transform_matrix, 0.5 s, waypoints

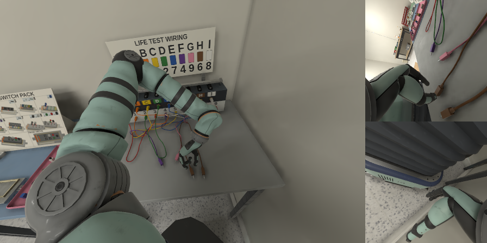R 57 -299 383, -21 -43 -88, 50 73 -47, 81, tips 13 -10 103, 18 89 104, 3 90 105. L 302 216 893, -20 -33 -92, 84 -54 0, 12, tips 12 -22 104, 12 -57 105, 5 -36 62. Base. Head 41 37. Camera 139 57 1346, 51 52 -68, 65 -76 -10
right matrix: -0.839 0.502 -0.211 0.057 0.541 0.725 -0.426 -0.299 -0.061 -0.472 -0.880 0.383; gripper: 0.081; thumb: 0.013 -0.010 0.103; index: 0.018 0.089 0.104; middle: 0.003 0.090 0.105
left matrix: 0.496 0.844 -0.204 0.302 0.777 -0.537 -0.328 0.216 -0.387 0.004 -0.922 0.893; gripper: 0.012; thumb: 0.012 -0.022 0.104; index: 0.012 -0.057 0.105; middle: 0.005 -0.036 0.062
base: 0.000 0.000 0.000
head: 0.712 0.640

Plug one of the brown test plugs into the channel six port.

left matrix: 0.500 0.839 -0.214 0.300 0.771 -0.544 -0.332 0.213 -0.395 0.001 -0.919 0.863; index: 0.013 -0.057 0.105
